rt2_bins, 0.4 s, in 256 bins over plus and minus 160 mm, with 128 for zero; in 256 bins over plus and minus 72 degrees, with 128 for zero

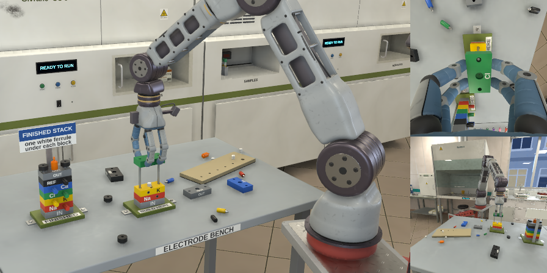R 677 -378 150, 0 2 -100, -32 95 2, 34, tips 18 -24 146, 18 26 147, -18 26 146, -18 -24 146. Base. Camera 900 1036 699, -24 -91 -32, -97 25 3

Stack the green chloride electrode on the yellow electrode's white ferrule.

0 128 128 96 128 128 128 216 128 128 128 128 128 128 128 128 128 128 128 128 128 128 128
